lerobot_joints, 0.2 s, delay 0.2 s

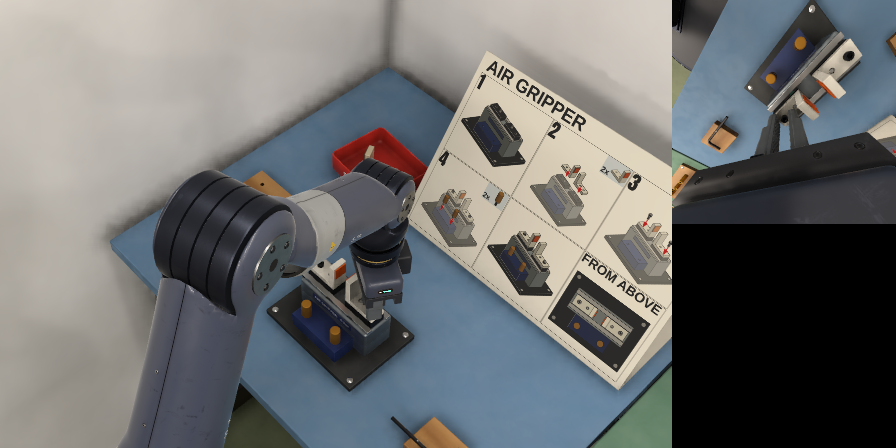R joints -2 36 85 0 59 46, 522 18 903, -1 0 -100, 70 72 -1, 15. Torso joints 462. Base. Camera -84 -328 1915, 53 35 -77, 56 -83 1
{"j1.pos": -2.3, "j2.pos": 36.5, "j3.pos": 85.0, "j4.pos": -0.2, "j5.pos": 58.9, "j6.pos": 46.4, "grip.pos": 14, "t1.pos": 462.0, "forward.pos": 0.0, "left.pos": 0.0, "turn_left.pos": 0.0}

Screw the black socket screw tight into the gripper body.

{"j1.pos": -2.4, "j2.pos": 36.6, "j3.pos": 85.0, "j4.pos": -0.3, "j5.pos": 58.9, "j6.pos": -5.1, "grip.pos": 14, "t1.pos": 462.0, "forward.pos": 0.0, "left.pos": 0.1, "turn_left.pos": 0.0}
